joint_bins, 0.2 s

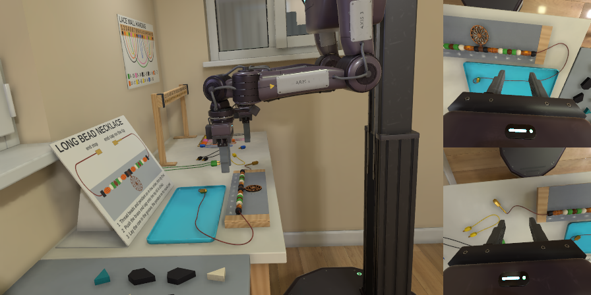R joints -12 1 -4 101 -58 -89 61, 350 -144 129, 0 0 -100, 0 100 0, 50. L joints -8 -3 11 100 -31 -93 20, 399 240 143, -1 -1 -100, 0 100 -1, 50. Torso joints 919. Base. Camera 305 1141 417, 11 -96 -24, -99 -9 -8

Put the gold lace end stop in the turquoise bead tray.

127 125 129 131 128 125 127 117 128 128 128 128 128 128 128 115 128 128 128 128
